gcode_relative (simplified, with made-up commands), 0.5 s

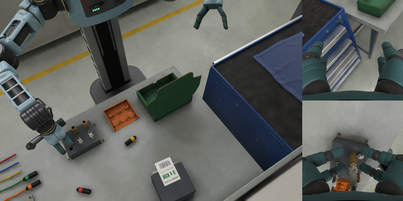R 532 -415 74, 0 0 -100, -97 -26 0, 25, tips 19 -21 109, 19 21 110, -19 21 109, -19 -21 109. L 393 379 140, 63 -49 -61, -73 -65 -22, 112, tips 19 66 131, 19 -66 131, -19 -66 131, -19 66 131. Base. Camera 1015 -265 935, -46 23 -86, 51 86 -5

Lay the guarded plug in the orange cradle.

T1 G91 G1 X-0.6 Y0.1 Z1.7 A0.0 B0.0 C0.0 S25.2
T2 G91 G1 X-0.7 Y0.5 Z0.1
